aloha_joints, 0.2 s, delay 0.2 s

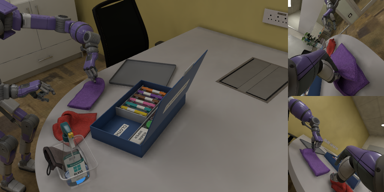R joints 112 67 -110 129 -32 -32 108, 511 -102 102, 52 37 -77, 62 44 64, 17, tips 15 24 124, 15 69 125, 6 44 74, -10 40 66. L joints 99 47 -70 82 105 -53 -74, 612 153 58, 34 -8 -94, -1 100 -9, 0, tips 16 -38 124, 16 -55 125, 7 -45 63, -10 -43 56. Torso joints 319. Base. Camera 1321 -1018 847, -29 78 -56, 95 32 -4
[1.737, 0.824, -1.228, 1.435, 1.830, -0.930, -1.293, 0.00, 0.016, -0.038, 0.124, 0.016, -0.055, 0.125, 0.007, -0.045, 0.063, -0.010, -0.043, 0.056, 1.957, 1.169, -1.926, 2.260, -0.567, -0.553, 1.880, 0.18, 0.015, 0.024, 0.124, 0.015, 0.069, 0.125, 0.006, 0.044, 0.074, -0.010, 0.040, 0.066, 0.319, 0.000, 0.000, 0.000]

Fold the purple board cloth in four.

[1.680, 0.827, -1.224, 1.383, 1.859, -0.908, -1.388, 0.00, 0.017, -0.055, 0.118, 0.019, -0.039, 0.118, 0.007, -0.044, 0.063, -0.010, -0.043, 0.056, 1.957, 1.169, -1.926, 2.260, -0.568, -0.553, 1.881, 0.18, 0.015, 0.023, 0.124, 0.015, 0.069, 0.125, 0.006, 0.044, 0.073, -0.010, 0.040, 0.065, 0.319, 0.000, 0.000, 0.000]
